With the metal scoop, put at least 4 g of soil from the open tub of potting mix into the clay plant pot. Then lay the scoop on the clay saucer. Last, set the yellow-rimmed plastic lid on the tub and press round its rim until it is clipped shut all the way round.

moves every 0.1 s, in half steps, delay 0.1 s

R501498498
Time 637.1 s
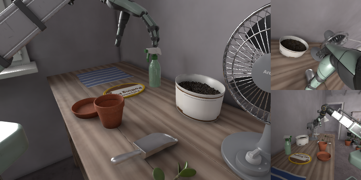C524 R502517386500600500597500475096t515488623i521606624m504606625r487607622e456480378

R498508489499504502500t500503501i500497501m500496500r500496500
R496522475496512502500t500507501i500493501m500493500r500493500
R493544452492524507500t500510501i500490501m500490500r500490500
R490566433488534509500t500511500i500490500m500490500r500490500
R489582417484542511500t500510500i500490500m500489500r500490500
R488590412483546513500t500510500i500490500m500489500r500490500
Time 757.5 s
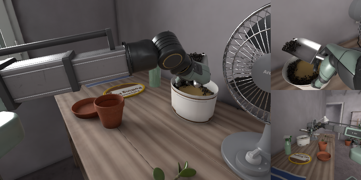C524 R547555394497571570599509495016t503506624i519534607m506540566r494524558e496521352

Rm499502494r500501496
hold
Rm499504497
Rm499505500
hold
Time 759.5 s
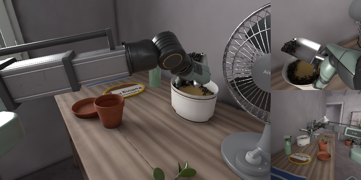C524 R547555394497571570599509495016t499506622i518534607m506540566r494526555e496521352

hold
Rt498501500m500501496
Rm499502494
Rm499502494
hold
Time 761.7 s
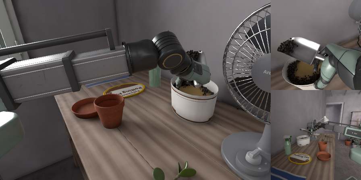C524 R547555394497571570599509495015t496507622i518534607m506539565r494526555e496521352

R496494502525502496500
R496492502531502495500
R496490505536502495500
R495488506539502494500
R491486508542500494500
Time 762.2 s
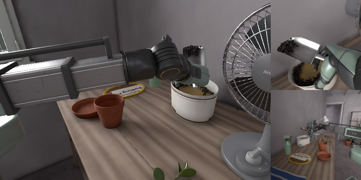C524 R546553395500555583600507496015t496507622i518534607m506539565r494526555e494527349

R485484507541500495500
R465486494530492497500
R445488480516486499500
R427490468504480498500
R419492465498478499500
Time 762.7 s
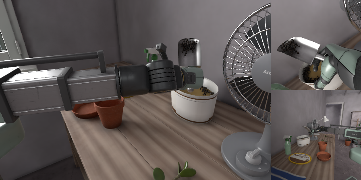C524 R541551395497539592600506501015t496507622i518534607m506539565r494526555e490533345

R419494462496476499500
R420496461494476501500
R421498459492476501500
R421500459492476501500
R422502457490476500500
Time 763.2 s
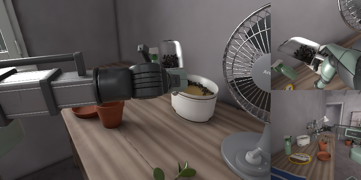C524 R524550388483543589599506516015t496507622i518534607m506539565r494526555e481531336

R424504454490476500500
R426506453488476499500
R427508451488476499500
R430510451486476499500
R431514449486478499500
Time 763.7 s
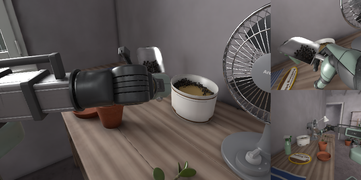C524 R506552377468550581594507533015t496507622i518534607m506539565r494526555e472529326

R432514450484478498500
R432516450484478498500
R434516451484478498500
R437516451483478500500
R442518450478478496500
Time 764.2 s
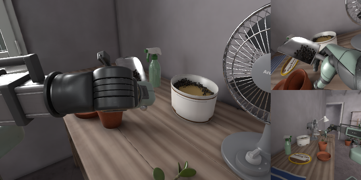C524 R494555368459558570589510544015t496507622i518534607m506539565r494526555e466528321

R451518452472478494500
R470520456466480489500
R490520463461482489500
R504518471464486488500
R508514479470490487500
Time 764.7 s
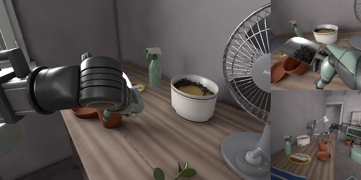C524 R486560359454573550583516553015t496507622i518534607m506539565r494526555e463524319

R507506488482494491500
hold
hold
hold
R501498498500500500500
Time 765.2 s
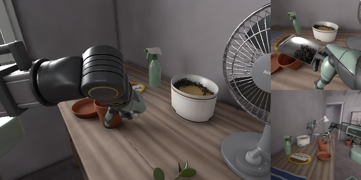C524 R487562356456580540582518554015t496507622i518534607m506539565r494526555e463522321

hold
hold
hold
hold
R502498497492500497500
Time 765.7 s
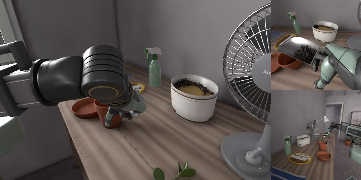C524 R487562356456580540582518554015t496507622i518534607m506539565r494526555e463522321

R504496495486500492500
R505490494473498485500
R505486494464498481500
R506482495458498479500
R506478499457498478500
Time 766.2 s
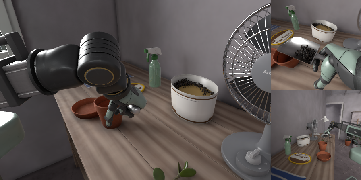C524 R488561355462588527583520552015t496507622i518534607m506539565r494526555e462518324

R503472502457498478500
R501468506458498476500
R498466509458498476500
R496466512459498478500
R494464515460498480500
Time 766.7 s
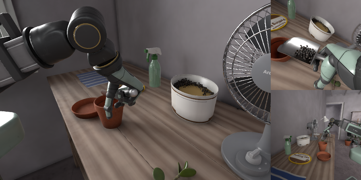C524 R489556355477597498586521547015t496507622i518534607m506539565r494526555e456509336

R494464518461496479500
R493464520463498480500
R492464521464498481500
R491464523466498482500
R491464523467498483500
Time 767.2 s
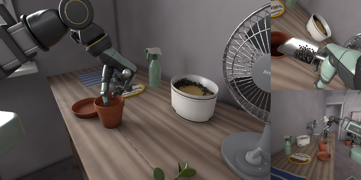C524 R488549358491595472588521542015t496507622i518534607m506539565r494526555e448503350

R489466524467498483500
R488468526467498483500
R486470529467498483500
R485472531467498483500
R485474531467498483500
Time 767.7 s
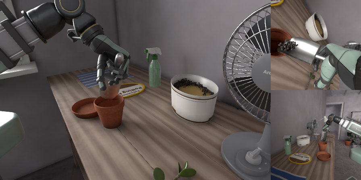C524 R486543362502587450590520539015t496507622i518534607m506539565r494526555e442501363

R485474534467498483500
R484476535466498482500
R481474539464498481500
R479476542463498480500
R478476543460498480500
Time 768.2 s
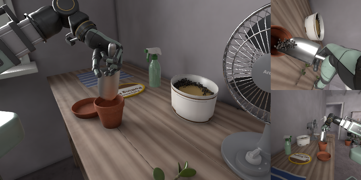C524 R482536370514569429592517535015t496507622i518534607m506539565r494526556e433503379

R478478546458498479500
R478480546458498479500
R477484548458496479500
R476488547458496479500
R476492547458498479500
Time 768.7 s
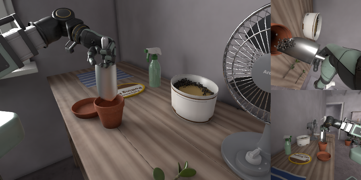C524 R478532379524543413594513532015t496507622i518534607m506539565r494526556e425510394

R476496547459498478500
R474498548459498478500
R474502548458498479500
R476504547457498478500
R477510545457498478500
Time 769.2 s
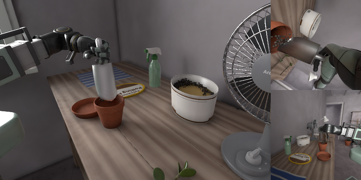C524 R474531388529515406595508531015t496507622i518534607m506539565r494526556e420519404

R475514544457498478500
R476516542458498479500
R479516535464498481500
R485514527472498484500
R492510514483498490500
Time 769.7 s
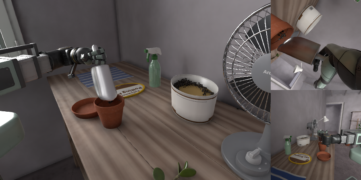C524 R469532397531483406595503531015t496507622i518534607m506539565r494526556e415535413

R496504505
hold
hold
hold
hold
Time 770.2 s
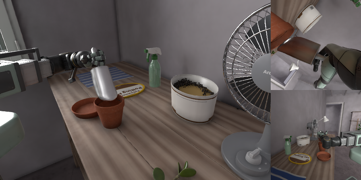C524 R468533398531476408595501531015t496507622i518534607m506539565r494526556e414539415

hold
R504498495
hold
hold
hold
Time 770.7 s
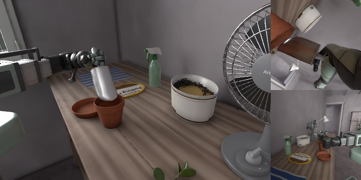C524 R468533398531476408595502531015t496507622i518534607m506539565r494526556e415539415

hold
R501496496
R501486496e500486500
R501470496e500470500
R501450498e500452500
R501436498e502440501
R501432498e502436501
